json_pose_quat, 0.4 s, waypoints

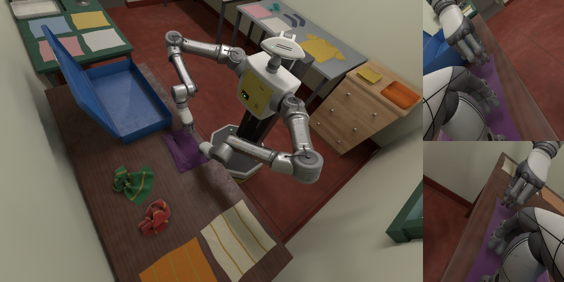R 515 -89 821, 0 1 -100, 15 99 1, 41, tips 14 22 134, 26 80 135, 7 79 135, -11 43 71. L 529 117 820, 0 -2 -100, -7 100 -2, 42, tips 14 -22 134, 26 -79 135, 7 -80 135, -11 -43 71. Base. Camera 905 474 1776, -40 -36 -84, -81 58 14
{"right": {"position": [0.515, -0.089, 0.821], "rotation": [0.001, -0.074, -0.997, -0.005], "gripper": 0.041, "thumb": [0.014, 0.022, 0.134], "index": [0.026, 0.080, 0.135], "middle": [0.007, 0.079, 0.135], "ring": [-0.011, 0.043, 0.071]}, "left": {"position": [0.529, 0.117, 0.820], "rotation": [0.000, -0.036, 0.999, -0.008], "gripper": 0.042, "thumb": [0.014, -0.022, 0.134], "index": [0.026, -0.079, 0.135], "middle": [0.007, -0.080, 0.135], "ring": [-0.011, -0.043, 0.071]}, "base": [0.000, 0.000, 0.000]}

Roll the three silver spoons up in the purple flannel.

{"right": {"position": [0.514, -0.091, 0.807], "thumb": [0.013, 0.022, 0.134]}, "left": {"position": [0.527, 0.113, 0.808], "thumb": [0.013, -0.021, 0.134], "middle": [0.007, -0.079, 0.135]}}
